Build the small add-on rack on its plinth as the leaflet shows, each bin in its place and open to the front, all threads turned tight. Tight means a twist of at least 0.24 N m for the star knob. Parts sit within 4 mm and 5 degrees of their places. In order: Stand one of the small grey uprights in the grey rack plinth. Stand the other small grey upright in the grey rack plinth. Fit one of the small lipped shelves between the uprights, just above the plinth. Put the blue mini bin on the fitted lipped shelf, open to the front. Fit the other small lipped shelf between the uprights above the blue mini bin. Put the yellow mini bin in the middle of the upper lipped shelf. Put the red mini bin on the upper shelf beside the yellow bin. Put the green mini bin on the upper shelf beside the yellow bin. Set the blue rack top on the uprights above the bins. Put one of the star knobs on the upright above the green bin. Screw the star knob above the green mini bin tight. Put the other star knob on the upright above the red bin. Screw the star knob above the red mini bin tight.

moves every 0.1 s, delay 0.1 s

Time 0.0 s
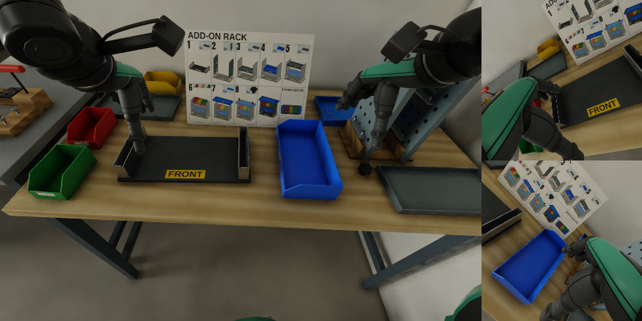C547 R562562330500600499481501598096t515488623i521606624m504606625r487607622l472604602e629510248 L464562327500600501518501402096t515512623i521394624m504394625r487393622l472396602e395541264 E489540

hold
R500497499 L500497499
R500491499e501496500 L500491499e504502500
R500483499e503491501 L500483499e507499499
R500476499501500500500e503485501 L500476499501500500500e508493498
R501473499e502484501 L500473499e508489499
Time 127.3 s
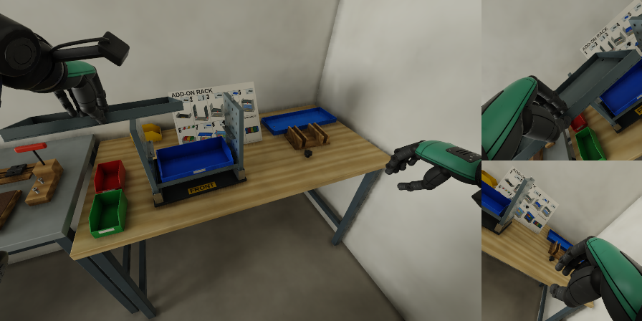C539 R590580333488592538472460587022t515528625i521565626m504565625r487565621l473567609e611590225 L439548343489596526526528408000t516460623i521447625m504451625r487452622l473451609e409577277 E500538

hold
hold
L510495503502504501500
L520492507504509501500
L530496508505511502500
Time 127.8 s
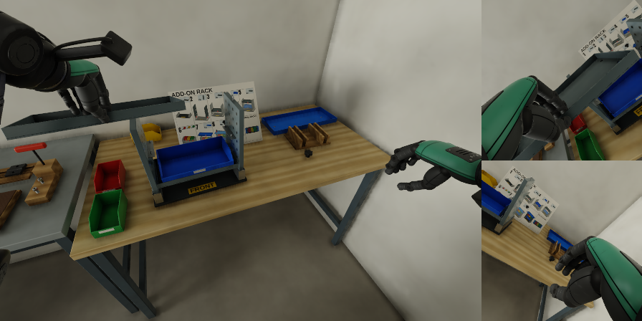C539 R590580333488592538472461587022t515528625i521565626m504565625r487565621l473567609e612590224 L441547344490596527522529407000t516460623i521447625m504451625r487453622l473451609e410577278 E500538

L535504505505511502500
L536511500505509502500
L535517497505506501500
L533523494505504501500
L531526493505502501500
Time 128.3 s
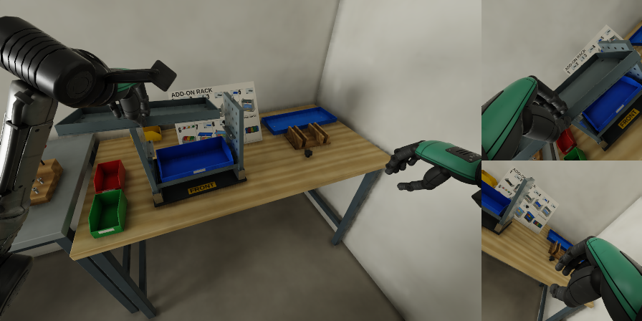C539 R590580333488592538472461587022t515528625i521565626m504565625r487565621l473567609e611590224 L459552345492593535507536407000t516460623i521447625m504451625r487453622l473451609e415580279 E500538

L530529492505501501500
L529531492505500501500
L528533493504499501500
L526533494504498501500
L525535495505497501500
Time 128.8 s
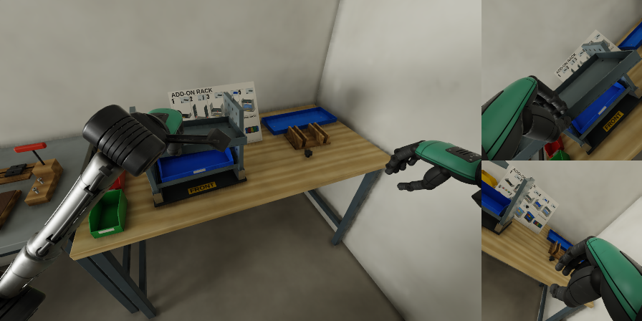C539 R590580333488592538472461587022t515528625i521565626m504565625r487565621l473567609e611590224 L474569342491591541506542409000t516460623i521447625m504451625r487453622l473451609e418588272 E500538

L523536497505497502500e506511490
L521538501505496502500e507509492
L518537506505495502500e509509493
L514536513505495501500e511508495
L510532518505495501500e511506498
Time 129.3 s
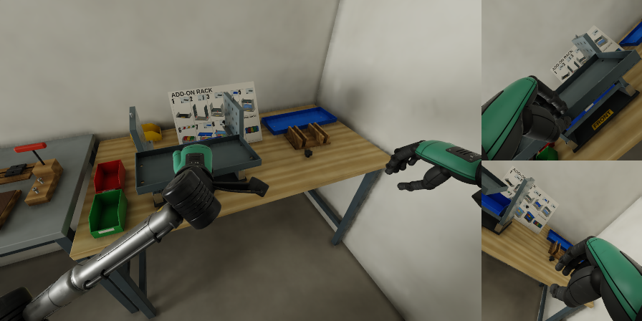C539 R590580333488592538472461587022t515528625i521565626m504565625r487565621l473567609e611590224 L484588344485587547512548413000t516461623i521447625m504451625r487452622l473451609e422594268 E500538

L504523519505496501500
L501513517504497501500
L499505510
hold
hold
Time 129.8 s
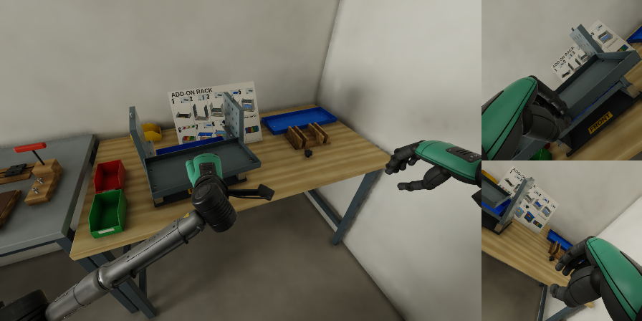C539 R590580333488592538472461587022t515528625i521565626m504565625r487565621l473567609e611590224 L486598352482585550516552416000t516461623i521447625m504451625r487452622l473451609e426596267 E500538

hold
L499496503502499500500
L497495508503499499500
L496495510503499498500
L496496510
L497497511502499500500
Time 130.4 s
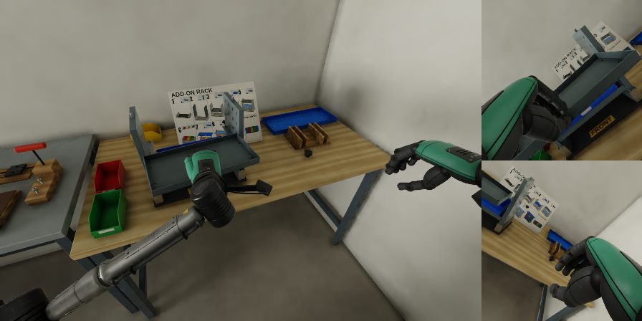C539 R590580333488592538472461587022t515528625i521565626m504565625r487565621l473567609e611590224 L485597354483584551518554418000t516461623i521447625m504451625r487452622l473451609e426596268 E500538

L498498511
L500498509502500500500
L500498506501502500500
L498498505501503500500
L493498504501504501500
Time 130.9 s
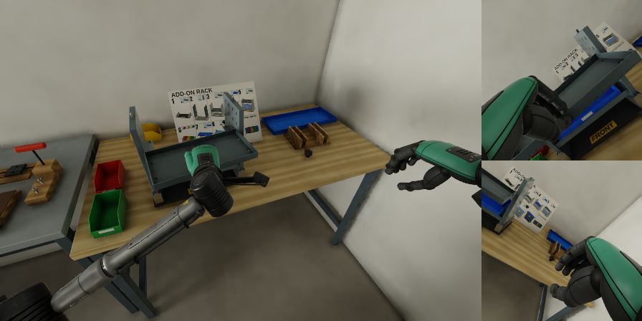C539 R590580333488592538472461587022t515528625i521565626m504565625r487565621l473567609e611590224 L484596359484584552518554418000t516461623i521447625m504451625r487453622l473451609e427595270 E500538

L491498504502504501500
L492498504501504500500
L495498502501503500500
hold
hold
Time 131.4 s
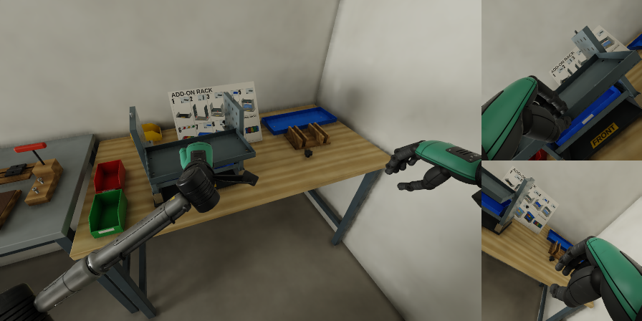C539 R590580333488592538472461587022t515528625i521565626m504565625r487565621l473567609e612590224 L481596362487584553513554417000t516461623i521447625m504451625r487452622l473451609e422593269 E500538

hold
L498499503501500500500
L495499508501501499500
L492499515e496494505
L491499520e497493508
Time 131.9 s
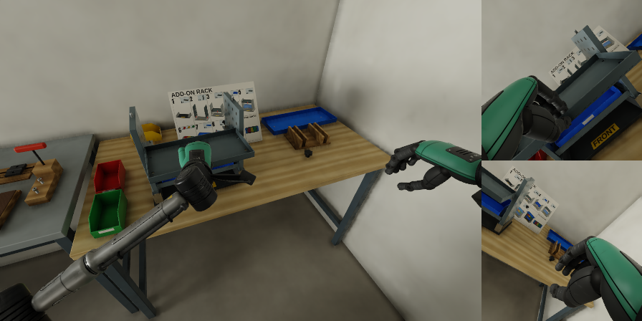C539 R590580333488592538472461587022t515528625i521565626m504565625r487565621l473567609e611590224 L480596364488584553512554417000t516461623i521447625m504451625r487453622l473451609e421593269 E500538

L490498524
L489498525
L489497525
L489498525
L490498525
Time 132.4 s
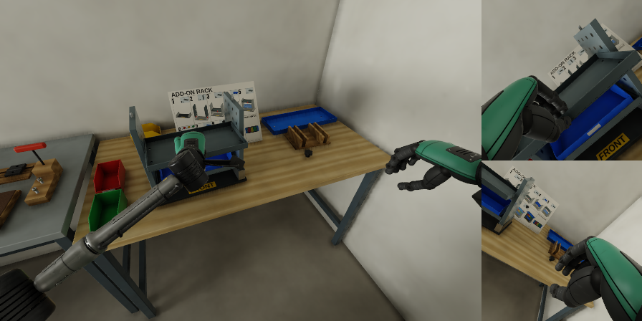C539 R590580333488592538472461587022t515528625i521565626m504565625r487565621l473567609e611590224 L475596376488584553512554417000t516461623i521447625m504451625r487453622l473451609e421590273 E500538

L490498525
L490498525
L489498525
L491498521e502491510
L493497516
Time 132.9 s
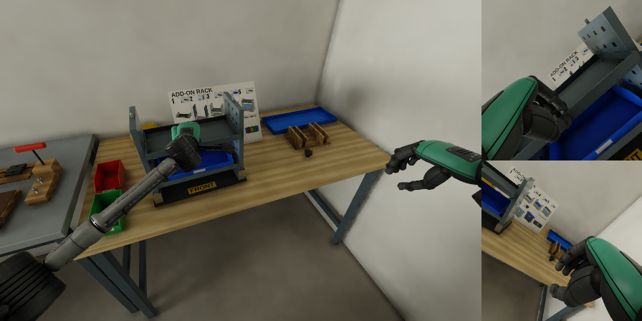C539 R590580333488592538472461587022t515528625i521565626m504565625r487565621l473567609e611590224 L470597389488584553512554417000t516461623i521447625m504451625r487453622l473451609e424586278 E500538

L496497509
hold
hold
hold
hold
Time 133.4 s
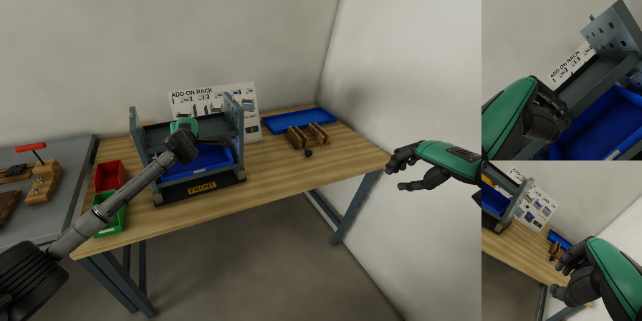C539 R590580333488592538472461587022t515528625i521565626m504565625r487565621l473567609e611590224 L468596394488584553512554417000t516461623i521447625m504451624r487453622l473451609e424584281 E500538

L500502499
L500506500501501500500
L500508500
L500507500
L500507499
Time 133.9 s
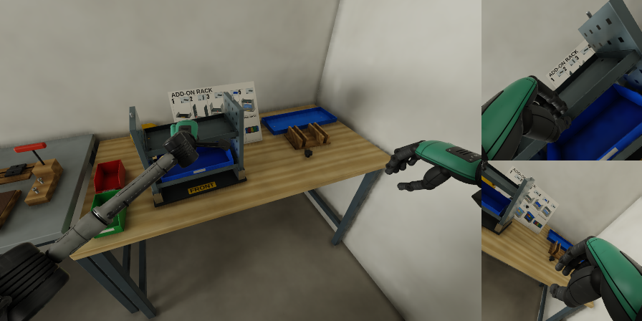C539 R590580333488592538472461587022t515528625i521565626m504565625r487565621l473567609e611590224 L468599394489584553512554417000t516461623i521447625m504451624r487453622l473451609e424585280 E500538

L500507499
L501507499
L500507499
hold
L500501500
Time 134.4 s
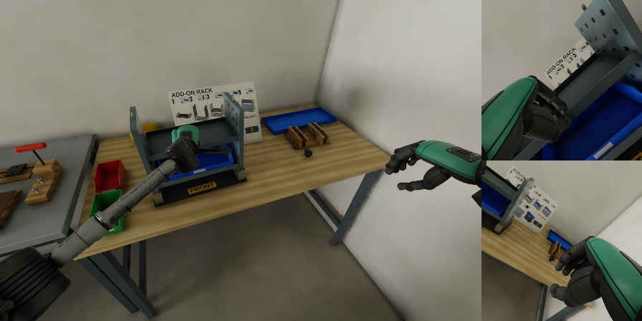C539 R590580333488592538472461587022t515528625i521565626m504565625r487565621l473567609e611590224 L468603394489584553511554417000t516461623i521447625m504451624r487453622l473451609e425586279 E500538

hold
hold
L500499500
hold
hold
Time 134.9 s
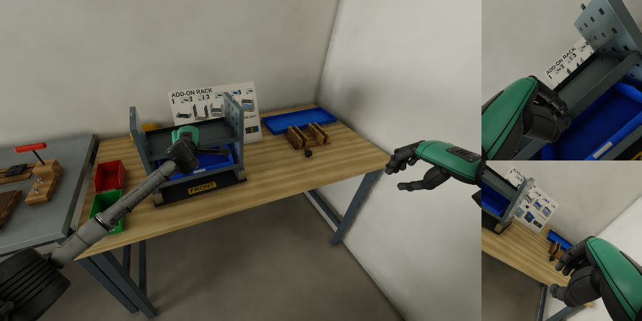C539 R590580333488592538472461587022t515528625i521565626m504565625r487565621l473567609e611590224 L468603394489584553511554417000t516460623i521447625m504451624r487453622l473451609e425586279 E500538

hold
L500500500500500500500t498473487i498526485m501515490r501503499
L500501500t498488496i499511495m500507496r500501500
Lt500501500i500499500m500499500r500499500
L501502500t500501500i500499500l500499500
Lt500502500i500499500m500499500r500498499l500497500
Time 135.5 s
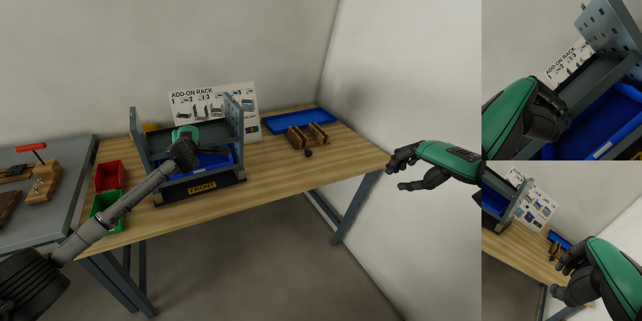C539 R590580333488592538472461587022t515528625i521565626m504565625r487565621l473567609e611590224 L468603394489584553511554417000t516461623i520445626m504450625r487452622l473451609e425586279 E500538

Lt500502500i500499499m500499499r500498499l500496500
Lt500504500i500497499m500496499r500495500l500495500
Lt499510501i500490500m500490499r500489500l499488500
Lt499511501i500491500m500487501r501491499l499487500
Lt499505501i500495500m500491501r500491500l500490500
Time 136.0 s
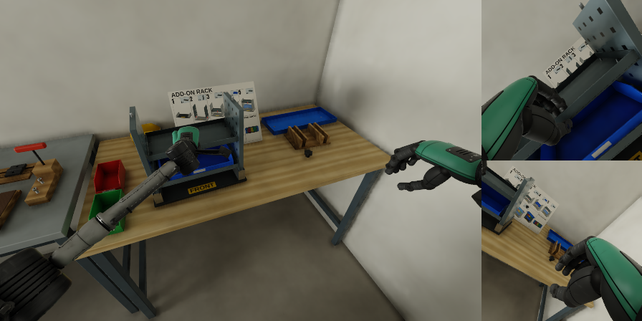C539 R590580333488592538472461587022t515528625i521565626m504565625r487565621l473567609e611590224 L468604394489584553511554417010t516467623i520440625m504444624r487445621l473444609e425587279 E500538

Lt499500500r500493501l501494500
Lt500498500
L499499500r500498500l500498500
L500493500
L500486500
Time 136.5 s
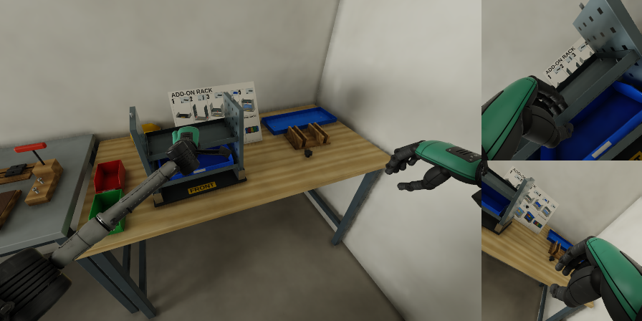C539 R590580333488592538472461587022t515528625i521565626m504565625r487565621l473567609e611590224 L468604394489584553511554417022t515472624i520435625m504435625r487435622l473433609e425587279 E500538

L502480495
L505478488
L508481480
L510486476
L509492478
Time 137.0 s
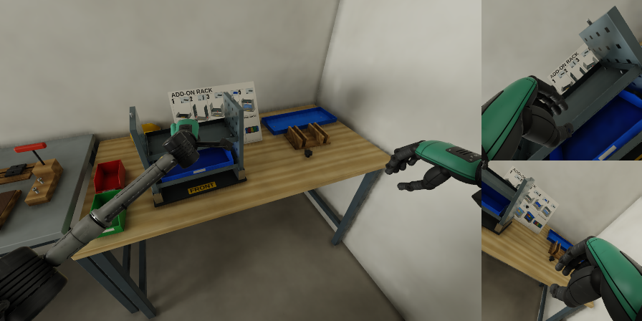C539 R590580333488592538472461587022t515528625i521565626m504565625r487565621l473567609e611590224 L470595390489584553511554417022t515471624i520435625m504435625r487435621l472432609e423586279 E500538

L506494484
L503497492
L501499497
hold
hold
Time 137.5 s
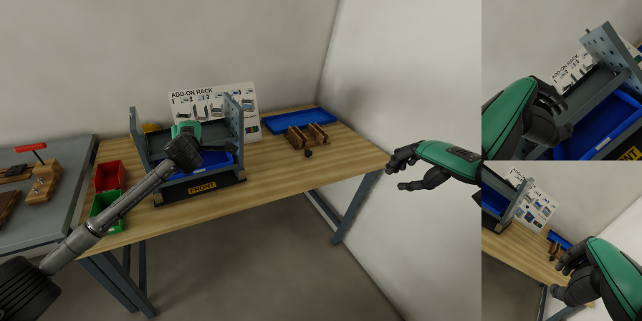C539 R590580333488592538472461587022t515528625i521565626m504565625r487565621l473567609e611590224 L473592383489584553511554417022t515471624i520435625m504435625r487435621l472432609e422588276 E500538

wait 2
L492496494499495499500e497498500
L481492487497489499500
L468487477495483499500
L459485470494480498500
L451485466493480497500
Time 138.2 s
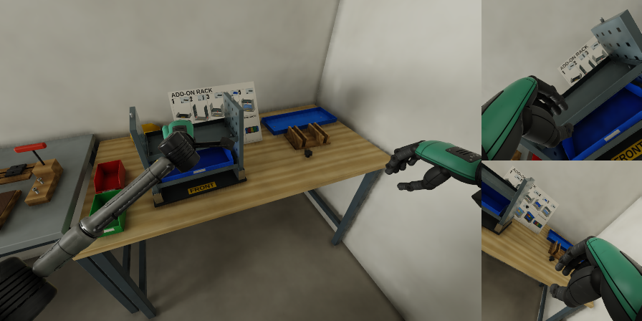C539 R590580333488592538472461587022t515528625i521565626m504565625r487565621l473567609e611590224 L465590378483586548523551417022t515471624i520435625m504435625r487435621l472432609e421587275 E500538

L445488466492481496500e478497487
L440492468491484495500e472494483
L437496472491488495500
L434499478491493495500
L431501483492496495500
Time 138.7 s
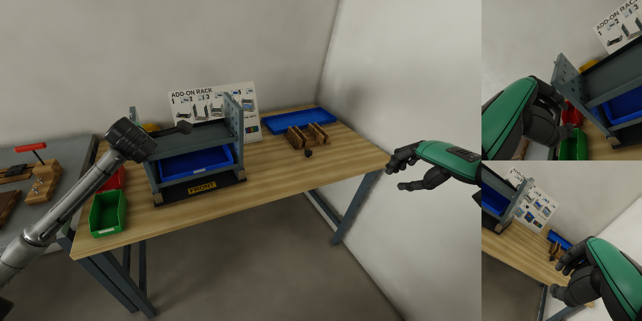C539 R590580333488592538472461587022t515528625i521565626m504565625r487565621l473567609e611590224 L437585361479593531551537422022t515471624i520435625m504435625r487435621l472432609e409586267 E500538

L430503490493498495500
L430504496494499495500
L430504503494500496500e477482481
L430504507495501496500
L431503511495501496500
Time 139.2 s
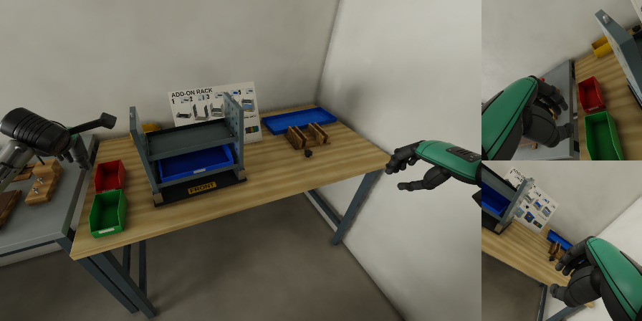C539 R590580333488592538472460587022t515528625i521565626m504565625r487565621l473567609e611590224 L402587357486597518556522420022t515471624i520435625m504435625r487435621l472432609e394579254 E500538

L432503513496501497500
L437502514497501498500
L445503513497501498500
L459502511498500499500
L474501508499500500500
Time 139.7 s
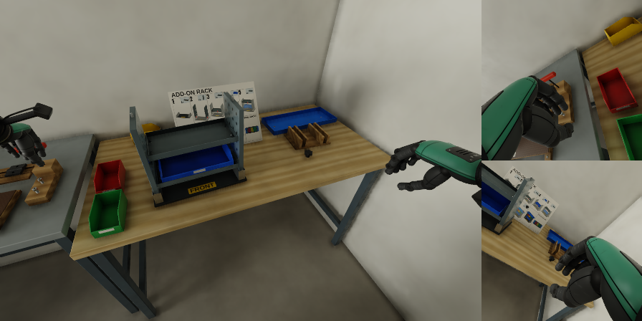C539 R590580333488592538472461587022t515528625i521565626m504565625r487565621l473567609e611590224 L369589362493599510555513417022t515471624i520435625m504435625r487435621l472432609e391572256 E500538

L488500504
L497500501500500500500
L500500500
hold
hold
B503502498
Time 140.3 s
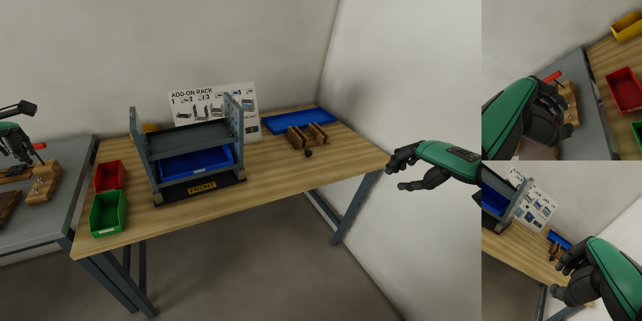C539 R590580333488592538472461587022t515528625i521565626m504565625r487565621l473567609e611590224 L362589365494599509555511417022t515471624i520435625m504435625r487435621l472432609e391570259 E500538

B508505494
B515508489
B521511484
B527515480
B532518477
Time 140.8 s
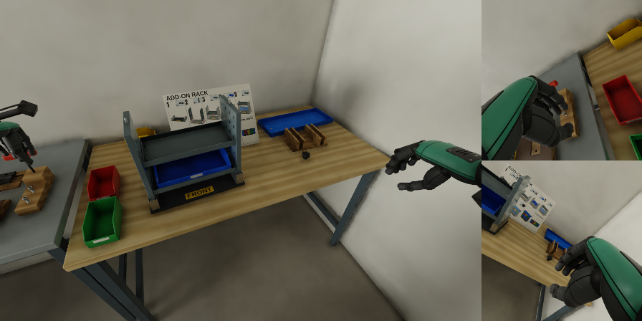C539 R590580333488592538472460587022t515528625i521565626m504565625r487565621l473567609e612590224 L362589365493599510555512417022t515471624i520435625m504435625r487435621l472432609e391570258 E500538

B536520474
B540521471
B542523468
B545524467
B546525466
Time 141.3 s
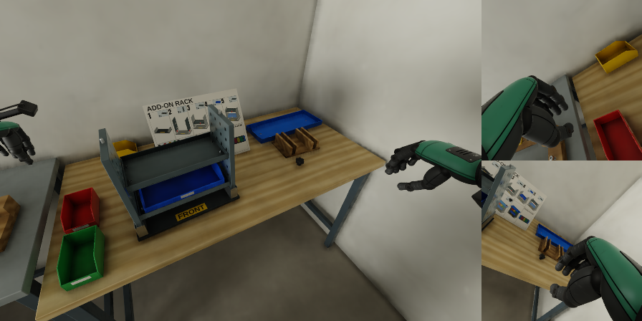C539 R590580333488592538472460587022t515528625i521565626m504565625r487565621l473567609e613590224 L362589365493599509555511417022t515471624i520435625m504435625r487435621l472432609e392570256 E500538

B547524466
B546524466
B544524468
B541523469
B538521472
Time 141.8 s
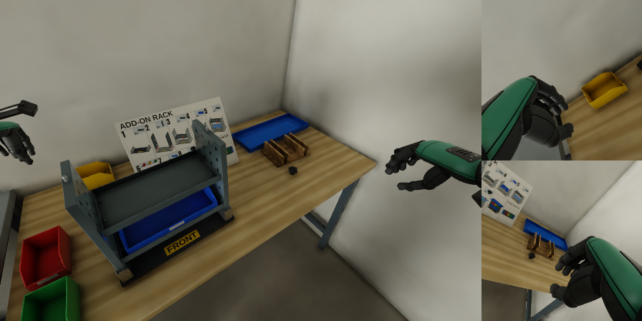C539 R590580333488592537472461587022t515528625i521565626m504565625r487565621l473567609e613590223 L362590364493599509555511417022t515471624i520435625m504435625r487435621l472432609e392570256 E500538

B535518474
B530516478
B524513482
B518511486
B513507490
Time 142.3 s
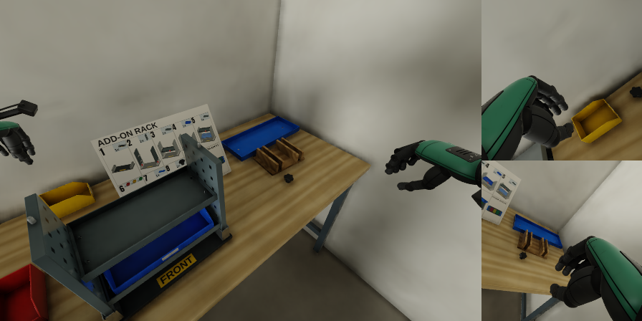C539 R590580333488592537472461588022t515528625i521565626m504565625r487565621l473567609e612590223 L362590364494599509555511417022t515471624i520435625m504435625r487435621l472432609e392570257 E500538

hold
hold
hold
hold
hold
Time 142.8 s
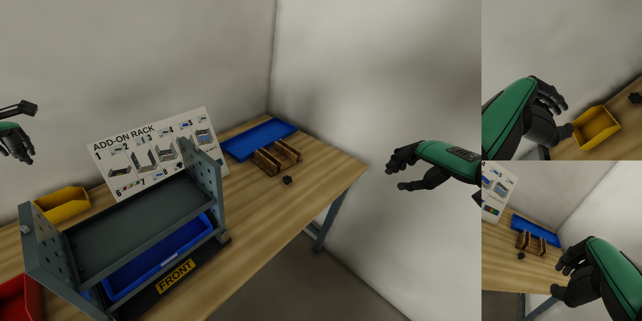C539 R590580333488592538472460587022t515528625i521565626m504565625r487565621l473567609e611590225 L362589365493599509555511417022t515471624i520435625m504435625r487435621l472432609e391570260 E500538

hold
hold
hold
hold
hold
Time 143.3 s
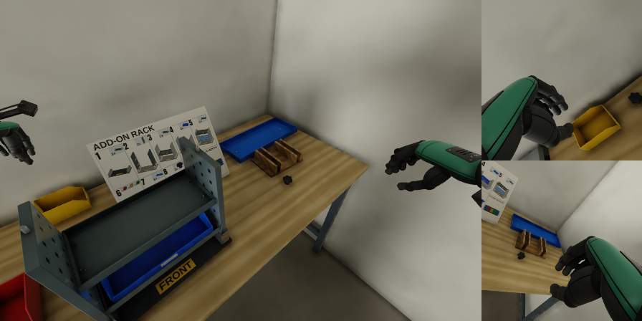C539 R590580333488592538472461587022t515528625i521565626m504565625r487565621l473567609e611590224 L362589365493599509555511417022t515471624i520435625m504435625r487435621l472432609e391570259 E500538

E512500
E539500
E573500
E602500
E614500
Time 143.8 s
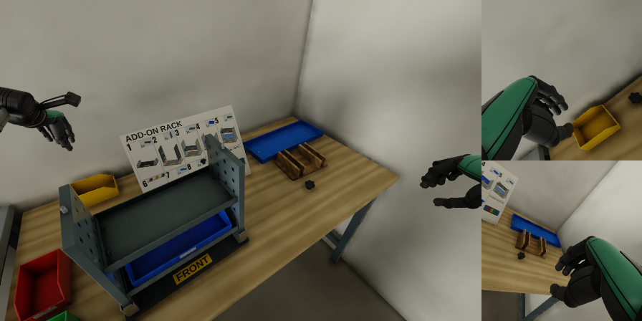C539 R606580317495592539487461591022t515528625i521565626m504565625r487565621l473567609e609590206 L387589387495599510540511409022t515471624i520435625m504435625r487435621l472432609e398570278 E510538

E605500
E576500
hold
hold
hold
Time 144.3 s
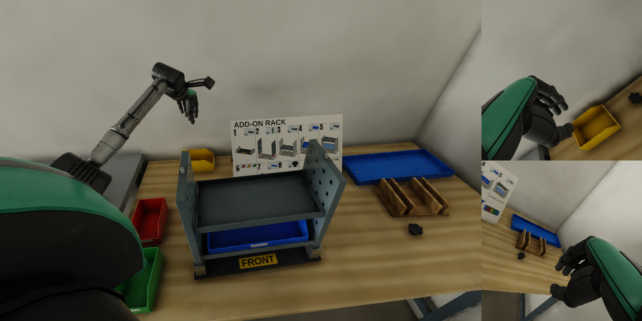C539 R634580266512592538527461588022t515528625i521565626m504565625r487565621l473567609e590590165 L465590423500599511498511401022t515471624i520435625m504435625r487435621l472432609e429570319 E535538

hold
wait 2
L500501500
L498510501499499500500
L496522502498498500500
L493537503497497500500
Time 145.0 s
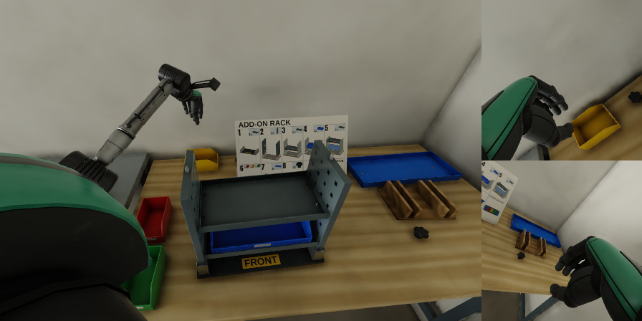C539 R634580265512592538528461588022t515528625i521565626m504565625r487565621l473567609e589590164 L466592423500599510498510401022t515471624i520435625m504435625r487435621l472432609e430570320 E536538

L491548504497497500500
L489557505496496500500
L488562505496495500500
L489558504496495500500
L490550503497496500500
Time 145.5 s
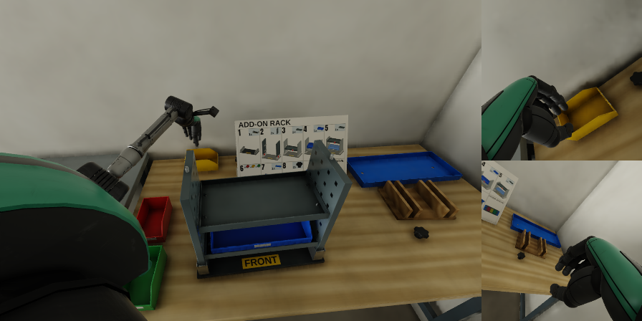C539 R634580265512592538528461588022t515528625i521565626m504565625r487565621l473567609e589590164 L462619425500600503505503400022t515471624i520435625m504435625r487435621l472432609e434576319 E536538

L493536502498498500500
L495524502498499500500
L498511501499499500500
hold
hold
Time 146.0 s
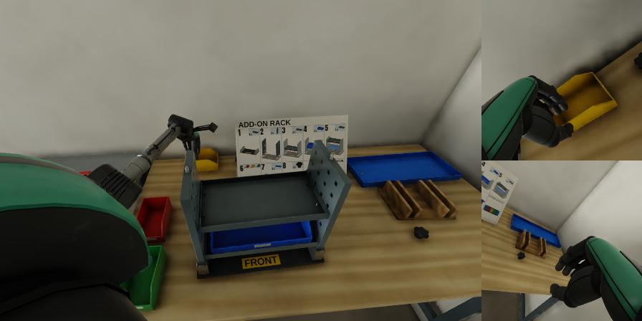C539 R634580265512592538528461588022t515528625i521565626m504565625r487565621l473567609e589590164 L459633426500600500508500400022t515471624i520435625m504435625r487435621l472432609e440578320 E536538

hold
L502508502501499500500
L504518503502498500500
L504526502
L501528501
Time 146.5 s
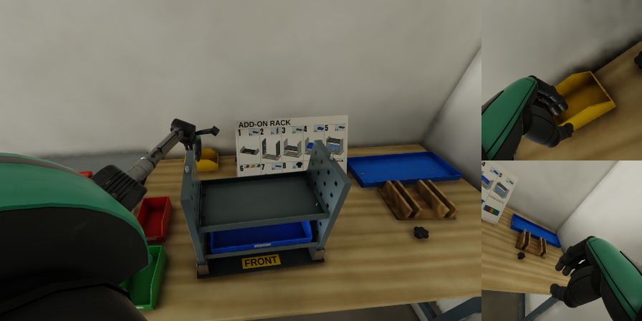C539 R634580265512592538528461588022t515528625i521565626m504565625r487565621l473567609e589590164 L460638427500600501509501400022t515471624i520435625m504435625r487435621l472432609e442579320 E536538

L500526500
L500520500
L499511500
L500504500
hold
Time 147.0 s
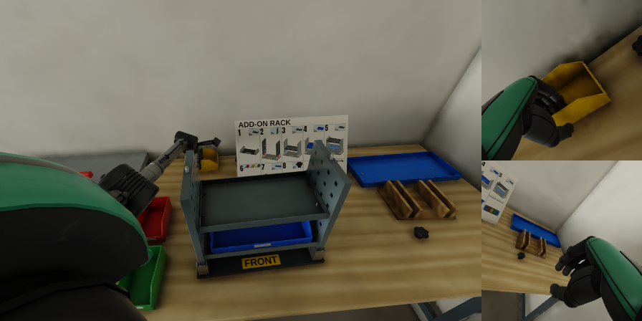C539 R634580265512592538528461588022t515528625i521565626m504565625r487565621l473567609e589590164 L460648428500600501509501400022t515471624i520435625m504435625r487435621l472432609e448579321 E536538

hold
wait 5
Lt500495500i501504500m500505500r500505500l500505500
hold
Li500504500m500505500r500505500l500506500
Lt500496500i500504500m500505500r500505500l500506500
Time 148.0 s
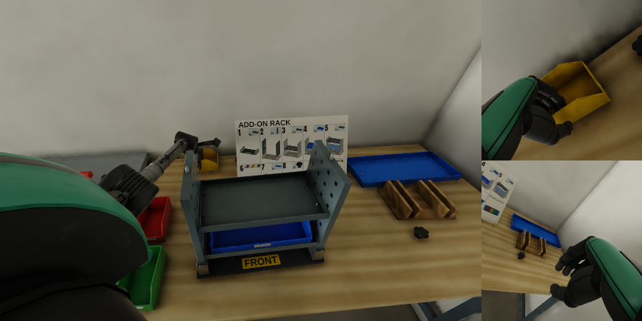C539 R634580265512592538528461588022t515528625i521565626m504565625r487565621l473567609e589590164 L460648428500600502510501400014t515467624i521438625m504439625r487439621l472437609e448579321 E536538

Lt500496500i500504500m500505500r500505500l500506500
Lt500496500i500505500m500505500r500505500l500506500
Lt500496500i500505500m500505500r500505500l500506500
Lt500496500i500505500m500505500r500505500
Li500505500
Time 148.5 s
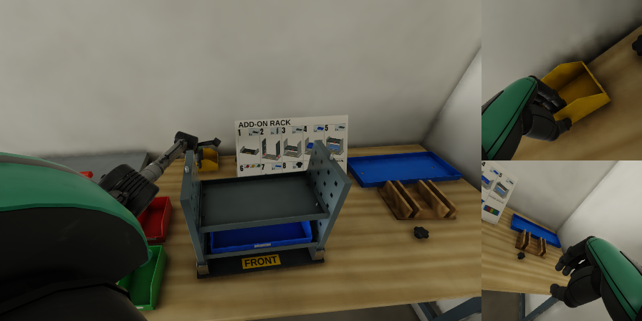C539 R634580265512592538528461588022t515528625i521565626m504565625r487565621l473567609e589590164 L460648428500600502510502400002t515463624i521445625m504446626r487446622l472446610e448579321 E536538

Lt500496498i500501499m500501499r500504500l500503500
Lt501489496i499503498m500502498r501502499
Lt502482493i499506496m500503497r501503499
L500500501i499508497m501504498
Lt501485494i500509496r500501499
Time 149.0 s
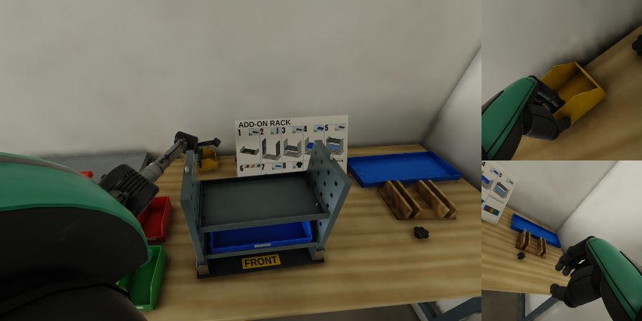C539 R634580265512592538528461588022t515528625i521565626m504565625r487565621l473567609e589590164 L460648427500600501510501400000t516460624i521446625m504448625r488450622l472450610e448579321 E536538

L500495500i500510496r500501499
L500487500m500505498
L499478500
L500470500
L500466500
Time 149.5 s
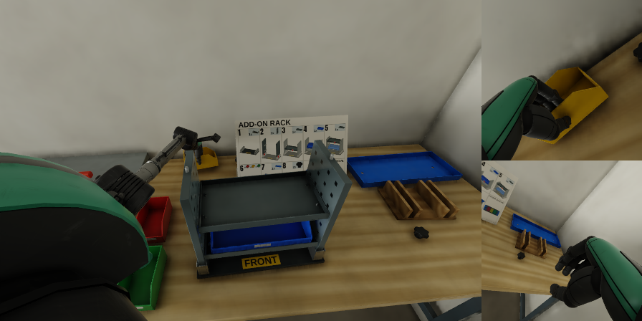C539 R634580265512592538528461588022t515528625i521565626m504565625r487565621l473567609e589590164 L460642428500600502510502400000t516460624i522446625m504448625r488450621l472450610e445579321 E536538

L501465500
L500470500
L500477500
L500486500
hold
